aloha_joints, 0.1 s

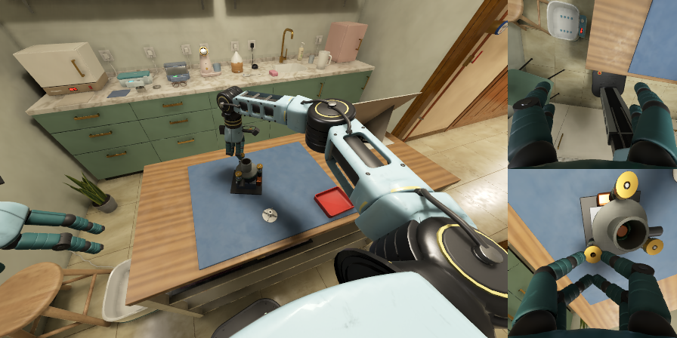R joints 93 26 -101 54 -82 84 64, 613 -220 130, 0 0 -100, -80 60 0, 17, tips 18 -15 130, 19 18 131, -19 6 127, -19 -6 127. L joints 129 63 -103 126 -63 98 -27, 352 214 295, 0 0 -100, 0 -100 0, 112, tips 19 66 131, 19 -66 131, -19 -66 131, -19 66 131. Torso joints 745. Base. Head -28 47. Camera 125 -37 586, 60 -33 -73, -47 -88 0
[2.253, 1.101, -1.793, 2.200, -1.097, 1.708, -0.473, 1.00, 0.019, 0.066, 0.131, 0.019, -0.066, 0.131, -0.019, -0.066, 0.131, -0.019, 0.066, 0.131, 1.625, 0.462, -1.766, 0.947, -1.432, 1.461, 1.110, 0.16, 0.018, -0.015, 0.130, 0.019, 0.018, 0.131, -0.019, 0.006, 0.127, -0.019, -0.006, 0.127, 0.745, 0.000, 0.000, 0.000, -0.494, 0.812]

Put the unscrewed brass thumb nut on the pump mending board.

[2.252, 1.101, -1.793, 2.199, -1.098, 1.708, -0.474, 1.00, 0.019, 0.066, 0.131, 0.019, -0.066, 0.131, -0.019, -0.066, 0.131, -0.019, 0.066, 0.131, 1.644, 0.461, -1.761, 0.944, -1.426, 1.483, 1.109, 0.03, 0.019, -0.004, 0.126, 0.019, -0.002, 0.123, -0.019, 0.000, 0.124, -0.019, 0.001, 0.124, 0.745, 0.000, 0.000, 0.000, -0.491, 0.812]
